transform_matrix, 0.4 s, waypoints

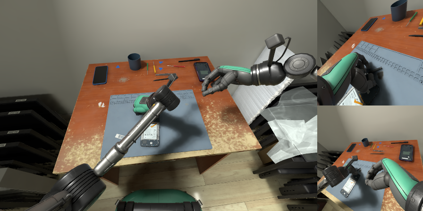R 455 -153 936, -27 73 -63, 96 21 -17, 0, tips 15 35 125, 21 46 119, 5 48 120, -9 33 67, -19 34 62. L 493 51 768, 16 -7 -98, -41 -91 0, 7, tips 18 -31 106, 18 -63 107, 6 -43 74, -10 -40 66, -21 -39 60. Base. Head 0 44. Camera 148 0 1258, 60 0 -80, 0 -100 0
right matrix: -0.012 0.962 -0.272 0.455 0.652 0.214 0.728 -0.153 0.758 -0.168 -0.630 0.936; gripper: 0.000; thumb: 0.015 0.035 0.125; index: 0.021 0.046 0.119; middle: 0.005 0.048 0.120; ring: -0.009 0.033 0.067; little: -0.019 0.034 0.062
left matrix: 0.896 -0.413 0.163 0.493 -0.407 -0.911 -0.069 0.051 0.177 -0.004 -0.984 0.768; gripper: 0.007; thumb: 0.018 -0.031 0.106; index: 0.018 -0.063 0.107; middle: 0.006 -0.043 0.074; ring: -0.010 -0.040 0.066; little: -0.021 -0.039 0.060
base: 0.000 0.000 0.000
head: 0.003 0.766

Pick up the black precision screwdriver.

right matrix: -0.012 0.962 -0.272 0.455 0.652 0.213 0.728 -0.153 0.758 -0.168 -0.630 0.936; thumb: 0.015 0.037 0.125; index: 0.020 0.046 0.119; middle: 0.005 0.048 0.119; little: -0.018 0.034 0.063
left matrix: 0.897 -0.412 0.162 0.493 -0.406 -0.911 -0.069 0.052 0.176 -0.004 -0.984 0.765; gripper: 0.006; thumb: 0.018 -0.031 0.105; little: -0.021 -0.040 0.059
head: 0.004 0.766
